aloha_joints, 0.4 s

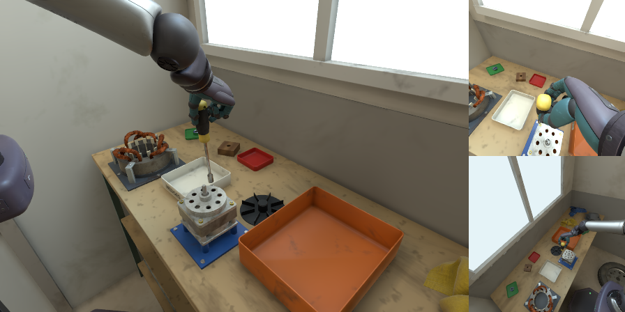R joints 72 35 46 100 26 41 -46, 511 -157 1130, -5 47 -88, 100 4 -3, 26, tips 13 24 126, 23 65 124, 4 65 125, -10 40 66, -22 39 59. Torso joints 797. Base. Camera 221 -652 1360, 51 69 -51, 78 -62 -5
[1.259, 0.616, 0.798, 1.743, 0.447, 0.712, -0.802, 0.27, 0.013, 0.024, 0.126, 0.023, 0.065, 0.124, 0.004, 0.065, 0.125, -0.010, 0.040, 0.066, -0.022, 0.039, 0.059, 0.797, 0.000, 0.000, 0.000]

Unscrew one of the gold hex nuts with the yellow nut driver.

[1.190, 0.341, 0.726, 2.061, 0.704, 0.183, -0.427, 0.12, 0.016, 0.037, 0.123, 0.021, 0.053, 0.121, 0.004, 0.064, 0.125, -0.010, 0.040, 0.066, -0.021, 0.039, 0.059, 0.797, 0.000, 0.000, 0.000]
